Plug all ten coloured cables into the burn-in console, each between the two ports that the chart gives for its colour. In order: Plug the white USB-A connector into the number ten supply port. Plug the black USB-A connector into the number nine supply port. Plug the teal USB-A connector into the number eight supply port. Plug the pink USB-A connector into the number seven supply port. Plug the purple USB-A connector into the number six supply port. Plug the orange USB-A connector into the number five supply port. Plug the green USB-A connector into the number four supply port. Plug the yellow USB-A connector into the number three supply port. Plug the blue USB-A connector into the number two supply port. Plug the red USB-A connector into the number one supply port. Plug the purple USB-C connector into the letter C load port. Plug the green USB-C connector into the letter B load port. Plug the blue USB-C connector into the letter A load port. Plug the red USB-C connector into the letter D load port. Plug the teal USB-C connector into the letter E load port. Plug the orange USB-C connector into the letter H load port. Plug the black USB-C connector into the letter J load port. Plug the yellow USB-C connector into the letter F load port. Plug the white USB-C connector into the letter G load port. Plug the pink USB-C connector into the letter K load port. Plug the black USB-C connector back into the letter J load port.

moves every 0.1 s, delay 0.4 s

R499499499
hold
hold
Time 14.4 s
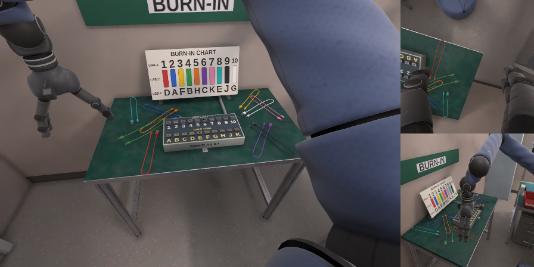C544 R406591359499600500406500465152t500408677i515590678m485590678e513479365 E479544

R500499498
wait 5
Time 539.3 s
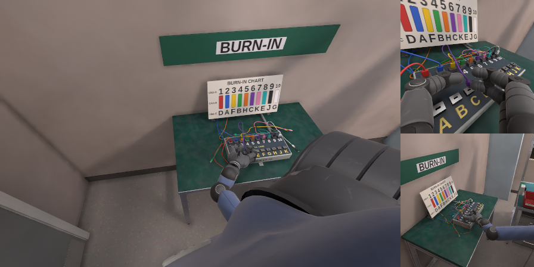C550 R567713403548531582587492452014t500481659i515518660m485517660e577684236 E465550

R500502498
hold
hold
hold
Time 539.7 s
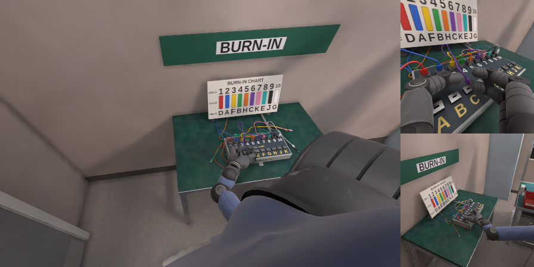C550 R567715402549531582587492452014t500481659i515518660m485517660e577683236 E465550

hold
hold
hold
hold
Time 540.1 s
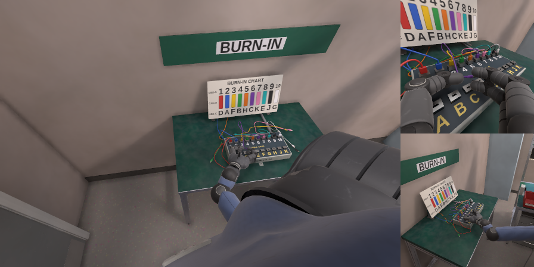C550 R567715402548531582587492452014t500481659i515518660m485517660e577683236 E465550

hold
hold
hold
hold
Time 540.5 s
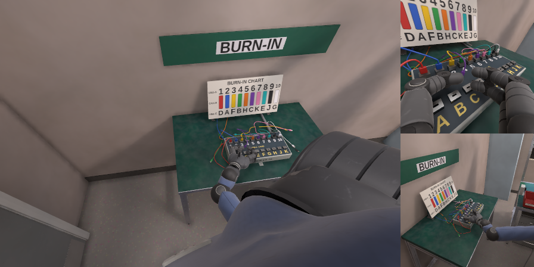C550 R567715402548531582587492452014t500481659i515518660m485517660e577683236 E465550

hold
hold
hold
hold
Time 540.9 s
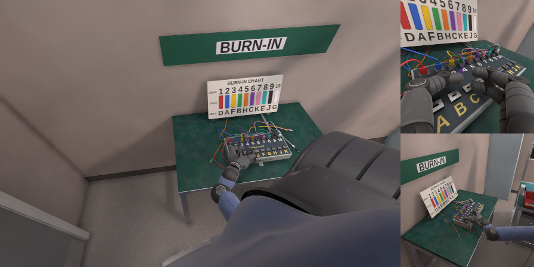C550 R567715402548531582587492452014t500481659i515518660m485517660e577683236 E465550

R501497500499498502500t500498500i500502500m500502500
R501496500497495506500t500496500i500504500m500504500
R502494503494489511500t500496500
R504494505491485514500
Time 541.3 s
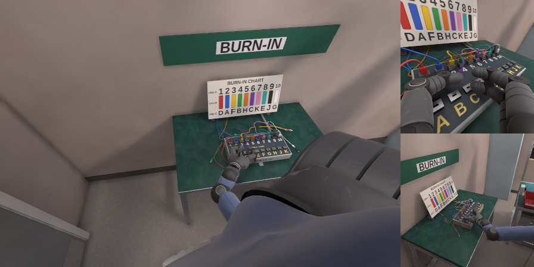C550 R567715402548531582587492452014t500481659i515518660m485517660e577683236 E465550

R504494505491485515500
R502496505492485514500e578465507
R501497505492485514500
R502498505491486514500
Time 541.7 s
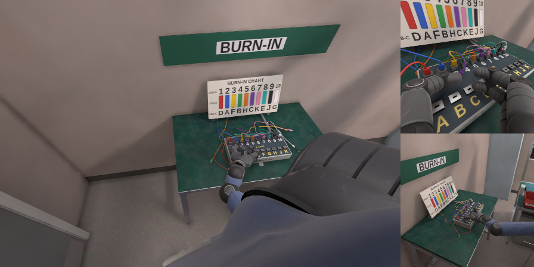C550 R568714404532543584593501464021t500477659i515521660m485521660e593678234 E465550

R502499505491486513500
R502499504492487512500
R501499503494490510500
R500499501496493506500
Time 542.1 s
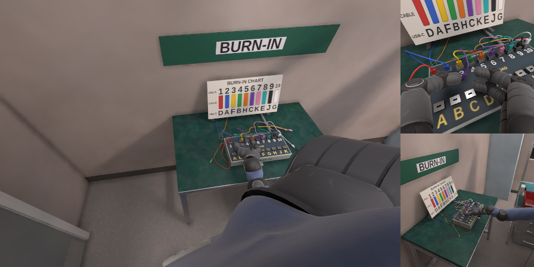C550 R567714406506557582597516481022t500477659i515522660m485521660e621664238 E465550

hold
hold
hold
hold
